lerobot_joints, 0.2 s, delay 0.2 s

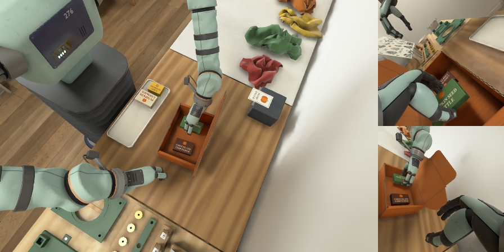R joints 131 70 -147 112 5 5 106, 504 -219 200, 11 10 -99, 73 67 15, 40, tips 13 13 105, 18 65 105, 3 65 105. L joints 110 30 -135 82 12 27 75, 505 30 70, 0 0 -100, -12 99 0, 41, tips 13 -10 105, 17 -64 106, 3 -64 105. Torso joints 291. Base. Camera 608 -256 780, -14 36 -92, 87 48 6
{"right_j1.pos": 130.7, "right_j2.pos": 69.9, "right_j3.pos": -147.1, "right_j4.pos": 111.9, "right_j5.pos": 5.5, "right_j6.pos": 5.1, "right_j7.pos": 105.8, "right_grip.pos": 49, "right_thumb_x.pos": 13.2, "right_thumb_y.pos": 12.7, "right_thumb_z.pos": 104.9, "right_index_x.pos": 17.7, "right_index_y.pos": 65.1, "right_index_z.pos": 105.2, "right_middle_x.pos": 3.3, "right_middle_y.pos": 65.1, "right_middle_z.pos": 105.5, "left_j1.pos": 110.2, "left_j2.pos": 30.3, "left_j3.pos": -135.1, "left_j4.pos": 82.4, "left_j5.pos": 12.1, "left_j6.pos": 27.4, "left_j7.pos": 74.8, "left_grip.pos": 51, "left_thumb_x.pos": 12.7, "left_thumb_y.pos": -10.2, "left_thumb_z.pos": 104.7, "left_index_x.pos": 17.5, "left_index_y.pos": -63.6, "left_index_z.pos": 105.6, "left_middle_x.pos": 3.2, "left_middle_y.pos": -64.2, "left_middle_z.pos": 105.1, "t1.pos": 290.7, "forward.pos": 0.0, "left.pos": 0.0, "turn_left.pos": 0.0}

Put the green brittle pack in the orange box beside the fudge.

{"right_j1.pos": 130.7, "right_j2.pos": 69.9, "right_j3.pos": -147.1, "right_j4.pos": 111.9, "right_j5.pos": 5.5, "right_j6.pos": 5.1, "right_j7.pos": 105.7, "right_grip.pos": 50, "right_thumb_x.pos": 12.9, "right_thumb_y.pos": 12.2, "right_thumb_z.pos": 104.3, "right_index_x.pos": 17.7, "right_index_y.pos": 65.2, "right_index_z.pos": 105.2, "right_middle_x.pos": 3.3, "right_middle_y.pos": 64.6, "right_middle_z.pos": 105.2, "left_j1.pos": 102.9, "left_j2.pos": 28.0, "left_j3.pos": -133.3, "left_j4.pos": 77.8, "left_j5.pos": 12.0, "left_j6.pos": 24.8, "left_j7.pos": 72.5, "left_grip.pos": 33, "left_thumb_x.pos": 13.6, "left_thumb_y.pos": -20.8, "left_thumb_z.pos": 103.7, "left_index_x.pos": 17.1, "left_index_y.pos": -55.4, "left_index_z.pos": 104.4, "left_middle_x.pos": 3.4, "left_middle_y.pos": -60.4, "left_middle_z.pos": 104.5, "t1.pos": 290.8, "forward.pos": 0.0, "left.pos": -0.1, "turn_left.pos": 0.0}
